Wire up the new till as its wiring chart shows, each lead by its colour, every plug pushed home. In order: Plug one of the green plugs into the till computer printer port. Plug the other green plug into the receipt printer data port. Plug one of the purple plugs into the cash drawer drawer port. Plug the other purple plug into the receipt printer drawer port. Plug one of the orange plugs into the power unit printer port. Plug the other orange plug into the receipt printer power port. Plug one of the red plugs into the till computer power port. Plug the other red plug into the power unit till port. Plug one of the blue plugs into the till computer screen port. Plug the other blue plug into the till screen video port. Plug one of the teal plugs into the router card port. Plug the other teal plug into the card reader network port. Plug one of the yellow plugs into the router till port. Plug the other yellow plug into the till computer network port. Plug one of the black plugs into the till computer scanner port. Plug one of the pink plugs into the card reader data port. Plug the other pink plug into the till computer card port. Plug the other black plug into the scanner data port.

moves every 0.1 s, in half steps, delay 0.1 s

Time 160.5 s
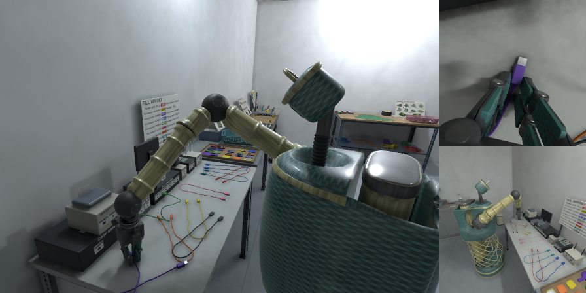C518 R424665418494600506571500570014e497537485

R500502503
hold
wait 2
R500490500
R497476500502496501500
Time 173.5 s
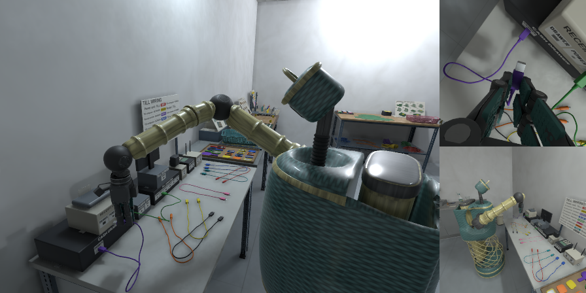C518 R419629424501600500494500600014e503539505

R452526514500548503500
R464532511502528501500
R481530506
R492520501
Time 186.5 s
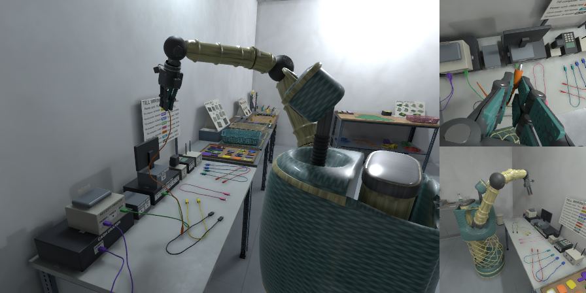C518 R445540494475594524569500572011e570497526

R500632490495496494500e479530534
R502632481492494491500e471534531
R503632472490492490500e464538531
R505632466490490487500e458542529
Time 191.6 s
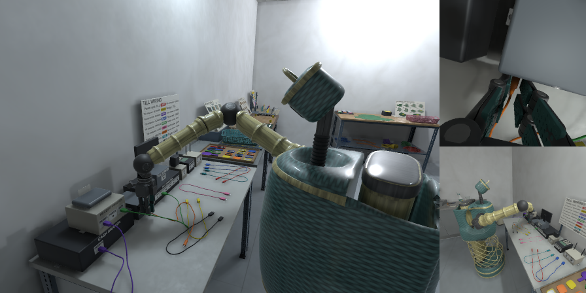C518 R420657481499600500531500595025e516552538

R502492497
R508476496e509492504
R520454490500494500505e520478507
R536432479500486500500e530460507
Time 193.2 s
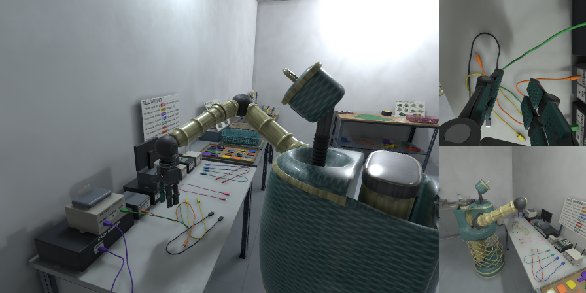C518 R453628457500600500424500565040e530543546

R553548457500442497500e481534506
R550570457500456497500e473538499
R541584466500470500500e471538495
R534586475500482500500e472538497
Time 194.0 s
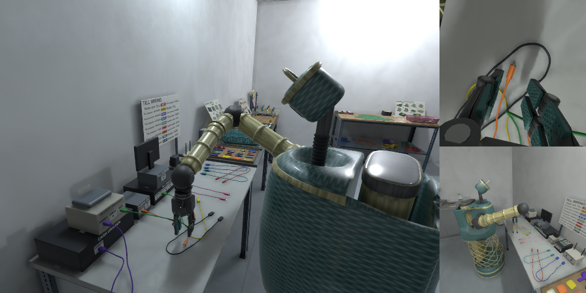C518 R469654444500600500402500518040e520557546

hold
hold
R506510502500504500493
R510520503500506500488
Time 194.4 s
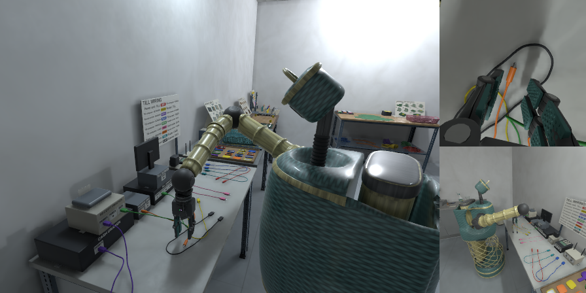C518 R469656444500600500401500517040e520558545

R510528503500506500500
R508532503e495518506
R505530504500502500500
R503522502
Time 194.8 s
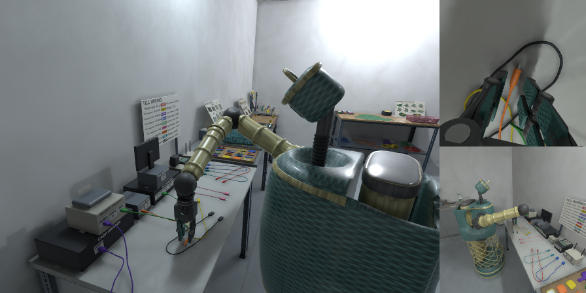C518 R471662445500600500402500521028e519560546

R500512500
hold
R501504498499500502472
R500504497
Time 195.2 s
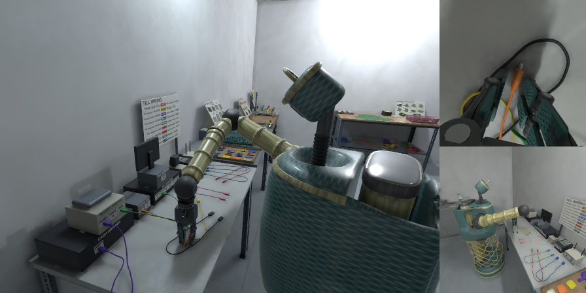C518 R471664445500600500402500521028e518561546

hold
hold
hold
hold
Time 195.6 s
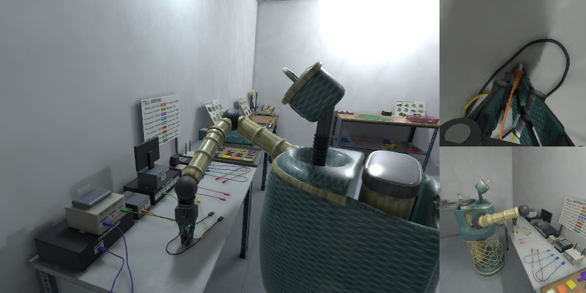C518 R471664445500600500402500521011e519561546

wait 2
R498488499
R496468499500502500500e509490504
R488438499500508500500
R478414499500514500500
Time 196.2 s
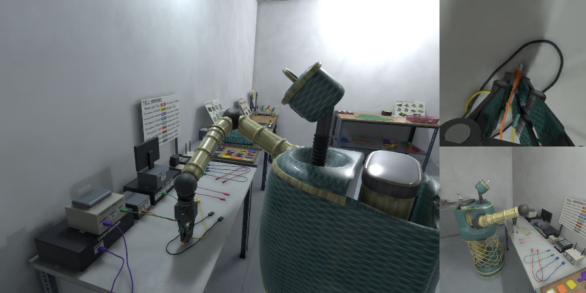C518 R471660445500600500403500522011e519560546

R468400496500520500500e517450490
R459402494500526500500e512454484
R448410496498536499500e505454474
R440418493500548500500e498456466
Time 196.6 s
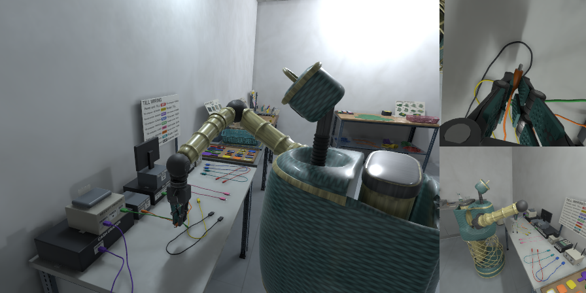C518 R463639444500600500408500539011e523549544

R434442490500558500500e487464460
R432468491500566500500e481468456
R432486491500570500500e478474453
R433496492502570501500e475480453
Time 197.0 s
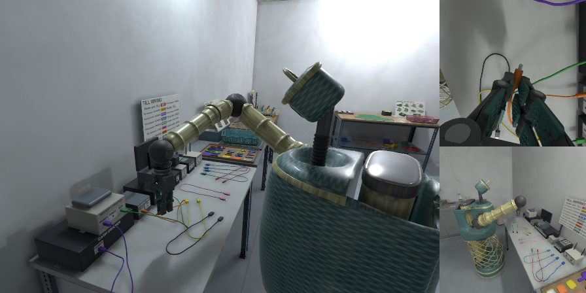C518 R449628443501600500434501575011e521541536

R436500492500570503500e475482453
R436500492500570503500e476482452
R434500490500568503500e476486449
R433500492500566503500e474488448
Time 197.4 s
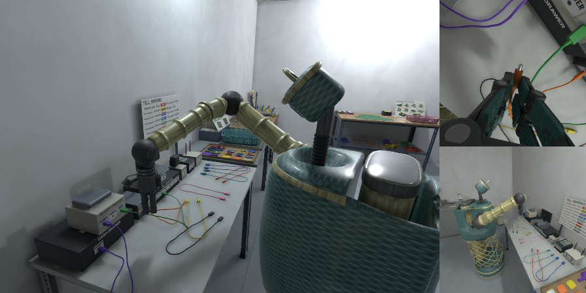C518 R435628441501600500482500598011e515537526

R434500490499558502500e472496451
R439500491500546500500e473502457
R455502493502528501500
R470504497500514503500
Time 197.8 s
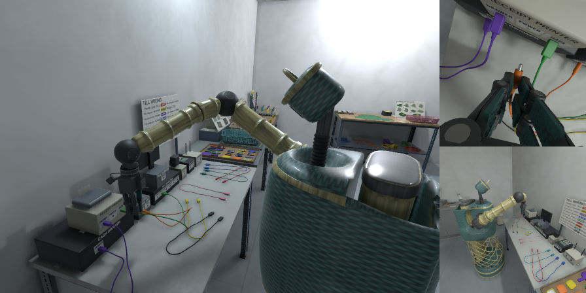C518 R421628439501600500521500598011e509536515

R468514499500512503500
R459526501500512500500
R463534502500508500500e475528486
R478532503e484524495
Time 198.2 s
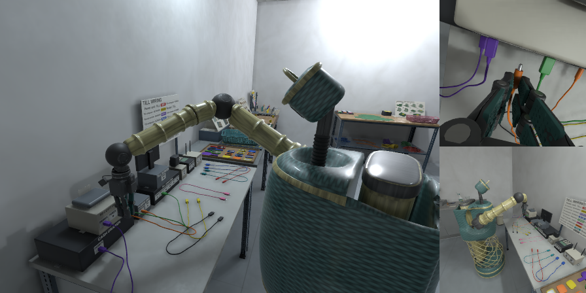C518 R413632439501600500530500596011e505539510

R493518502e493512500
hold
R500498500
R500500500
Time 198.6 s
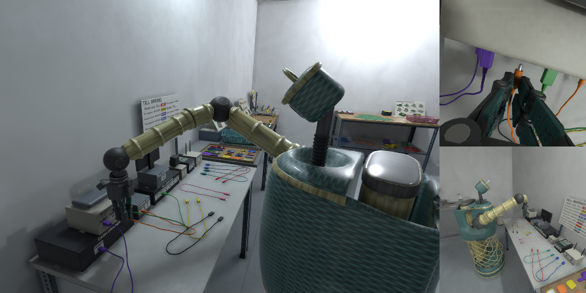C518 R412635439500600500530500595011e503542509

hold
hold
R497498500500502500500
R494498501
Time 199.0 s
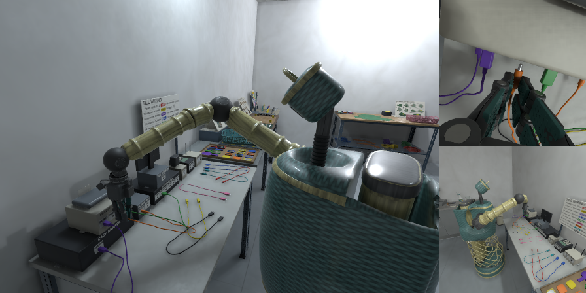C518 R411636439500600500530500595011e503542509

R492498501
R490500500
R489500502
R489500504
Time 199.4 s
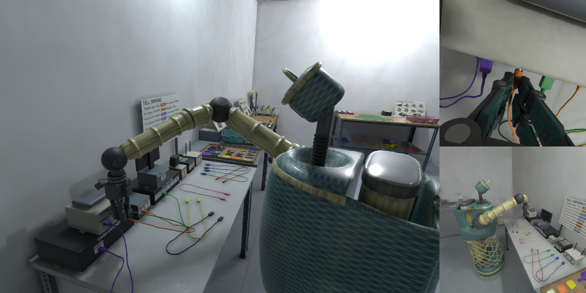C518 R409635439500600500531500595011e502543509

R488500506
R485496506
R485496506
R485496506
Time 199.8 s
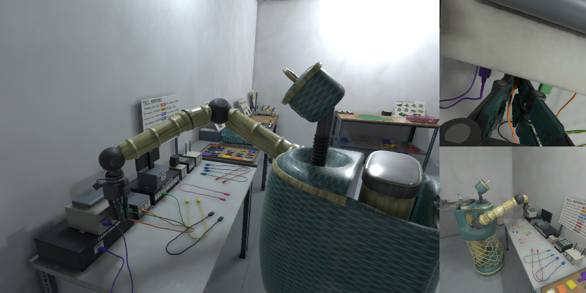C518 R408636440502600499531500595011e501544508

hold
hold
R496496502
R499496502
R502496501
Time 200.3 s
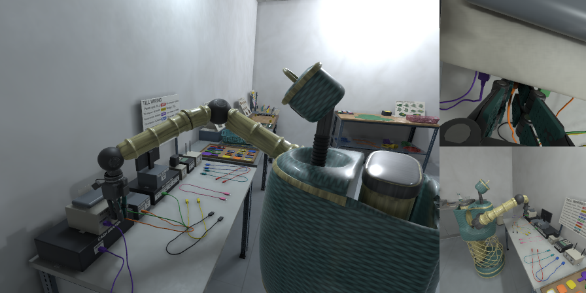C518 R407636440501600499531500595011e501544507

R504496498
R506496499
hold
hold
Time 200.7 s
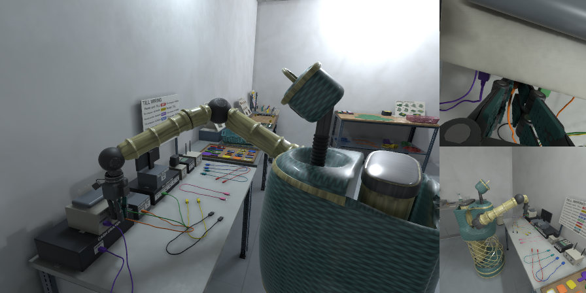C518 R407636440500600500531500595011e501544508

R504496498500500500514
hold
R506496499e501502506
hold
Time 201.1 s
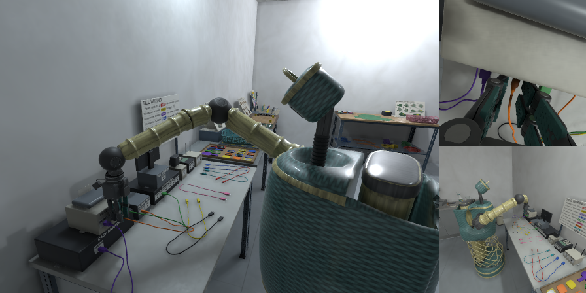C518 R408635440500600500531500595025e501543508

R503494500
R510478497
R522466507500498500503
R535464524500496500500e531474531
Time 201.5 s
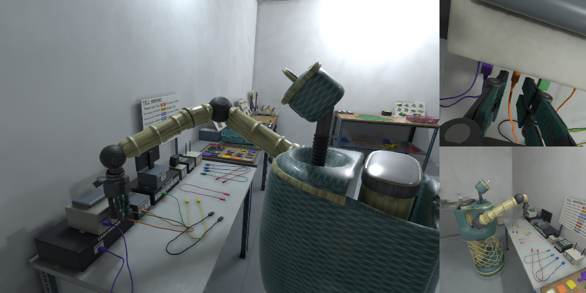C518 R409632440500600500531500595027e502542508

R548474546500492500504e541478551
R559486565500490500500e551482569
R568492576501488498504e559484577
R572494584500486497500e567486581
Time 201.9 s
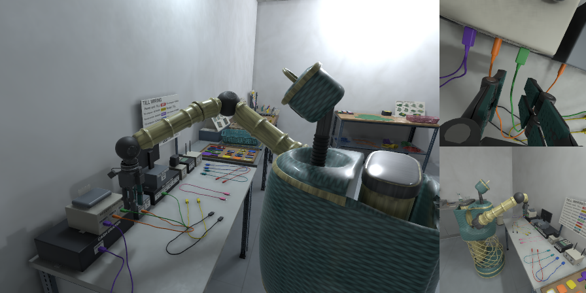C518 R420628451499600500525500597035e511537519

R571496589500484497500e570492583
R569498595500484497503e573498583
R565498597501482498504e575502580
R561498599501480498500e576508578
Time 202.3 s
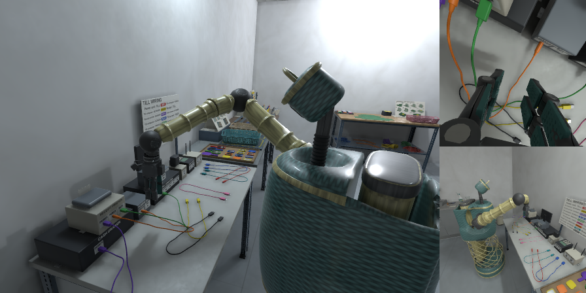C518 R435627470500600500513500599040e527535537

R558498599501478498500e577512574
R555500602500476497500e580516570
R553500603500476497500e580518566
R553500603501476498500e580520563
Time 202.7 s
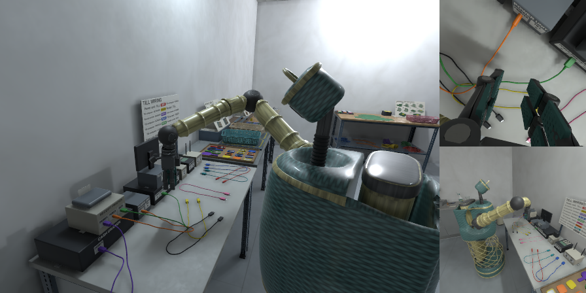C518 R448626492500600499496501600040e544537553

R553500603501476498500e581524559
R554502601501476498500e582526554
R551502601501476498500e584524548
R552500600500476500500e585526544
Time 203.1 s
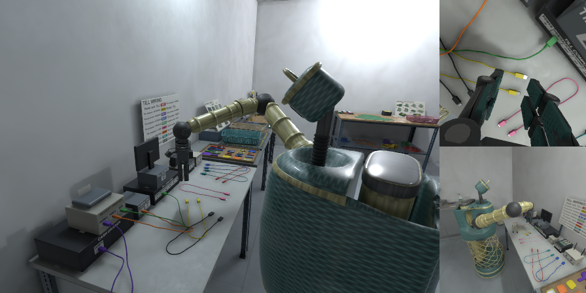C518 R459627514500600500478500598040e562542566

R552500600500476500500e584528541
R553500603501478498500e581530536
R551500601501478498500e577530531
R552502600501476498500e579530528
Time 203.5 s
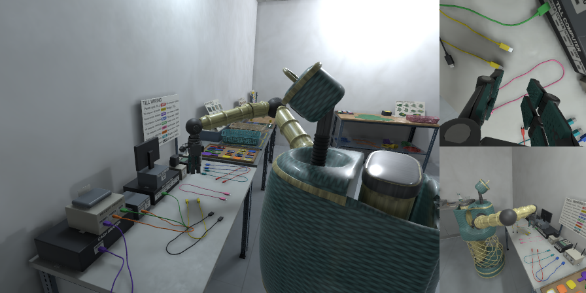C518 R471627536500600499461500592040e581549575

R552504600501478498500e576532525
R554512598501480498500e573534523
R554522598501480498500e571534519
R554532594501482498500e568538516
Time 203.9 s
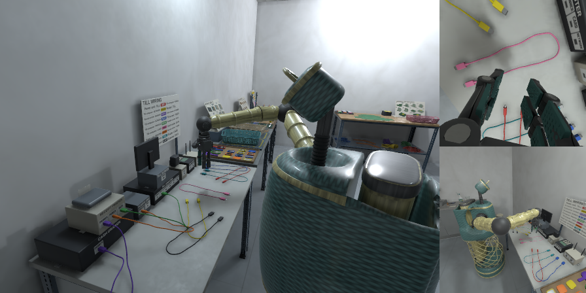C518 R482628558500600499446500584040e598556581

R554540591501486498500e562540514
R552548587500490500500e559540512
R550552583502492501500e556540509
R551556579503492500500e551542509
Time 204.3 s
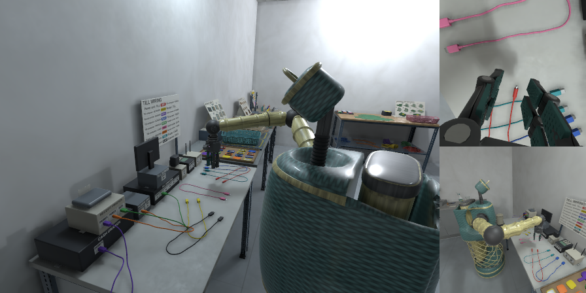C518 R494638578500600499438501579040e612565584

R544556571501492498500
R533558555
R522554534502498501500
R511544516502498501500
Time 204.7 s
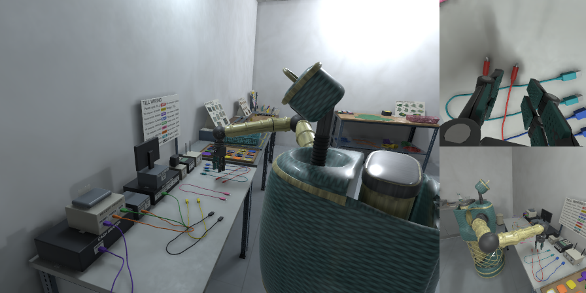C518 R503651592500600499435501576040e621573586

R504530505
hold
R500502497
hold
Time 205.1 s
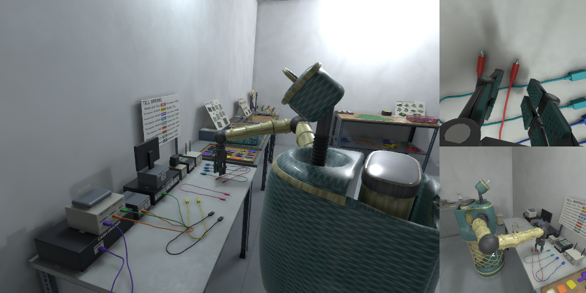C518 R504656593500600500434500575040e622575586

R498498499
hold
hold
R497498498
hold
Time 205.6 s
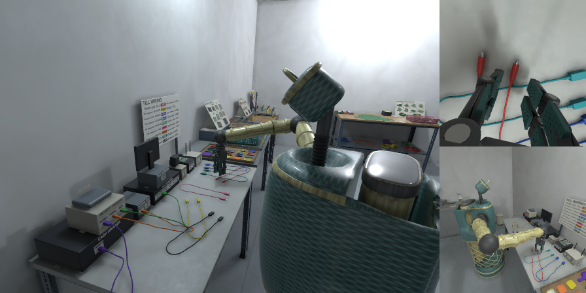C518 R503656593500600500434500575040e622575586

R497498498
hold
hold
R502508497501498498493
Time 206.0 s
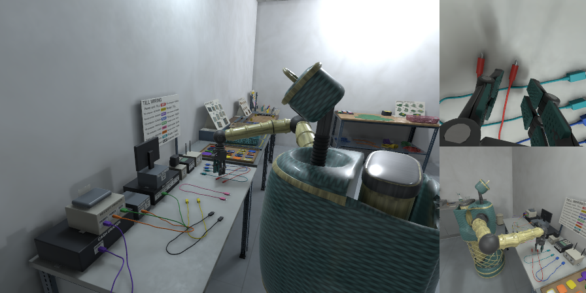C518 R503656593500600500434500575040e621575586

R504520495501494498488
R501530496500494500500e498514503
R501532498500496500500e502518504
R503528500
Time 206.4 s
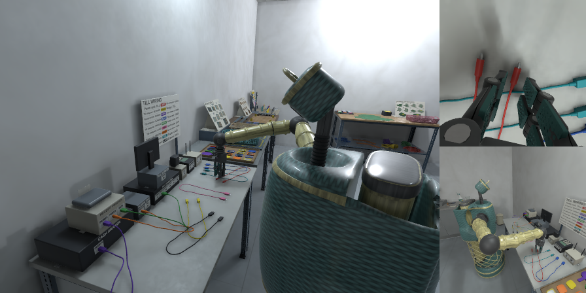C518 R503661592500600500432500573028e621576586

R501522498
R500512497
hold
R498504499500500500490
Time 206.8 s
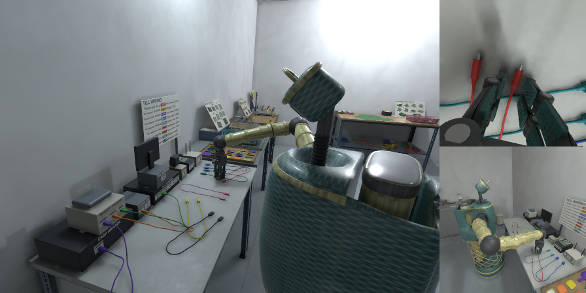C518 R504664593501600500431500573028e620578587

R497504498500500500490
R500504497500500500490
R500504497499498502491
R501502498499498502492
